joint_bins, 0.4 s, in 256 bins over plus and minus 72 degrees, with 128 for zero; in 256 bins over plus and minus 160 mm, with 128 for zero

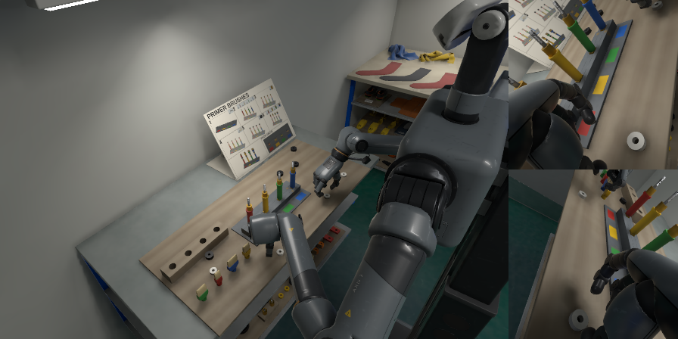R joints -13 40 -23 133 48 -66 -29, 376 -144 36, 1 1 -100, 43 90 1, 24, tips 17 19 108, 26 74 109, 6 44 75, -13 40 66. L joints -7 64 -27 133 51 -49 -4, 412 192 62, 0 0 -100, -64 77 0, 26, tips 17 -16 109, 27 -75 109, 6 -44 74, -13 -40 66. Torso joints 750. Camera 38 711 875, 48 -61 -63, -81 -58 -6

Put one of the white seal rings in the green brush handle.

128 128 128 128 128 128 128 64 128 128 128 128 128 128 128 128 128 128 128 128 129 125 119 126 126 131 120 62 128 128 128 128 128 129 128 128 129 128 128 129 128
